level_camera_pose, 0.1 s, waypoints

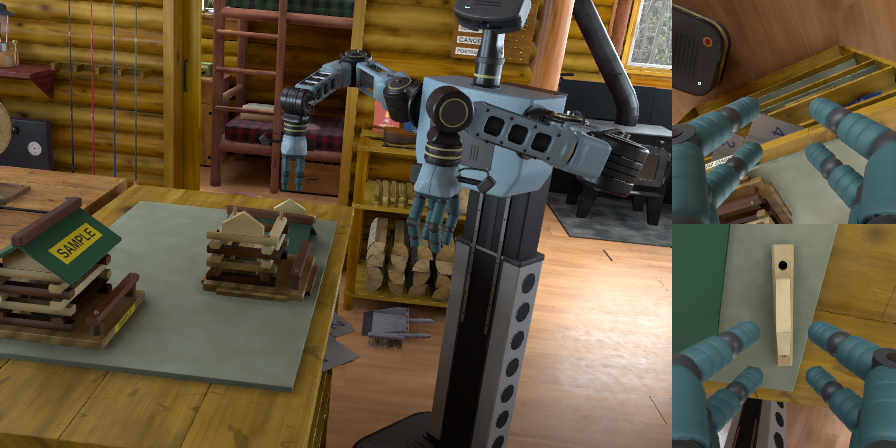R -78 511 1731, 0 100 0, -10 0 100, 32, tips 19 -24 131, 19 24 131, -19 24 131, -19 -24 131. L 193 393 1066, 0 100 0, -48 0 -87, 32, tips 19 24 131, 19 -24 131, -19 -24 131, -19 24 131. Base. Camera 629, 3 34 94, 100 -8 0
R481628683500600500490500600032t500500500i500500500m500500500r500500500 L548598516500600500452500413032t500500500i500500500m500500500r500500500 B500500500

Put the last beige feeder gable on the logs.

R481628683500600500490500600030i500499499m500499499 L548598516500600500452500412031i500500499r500499499
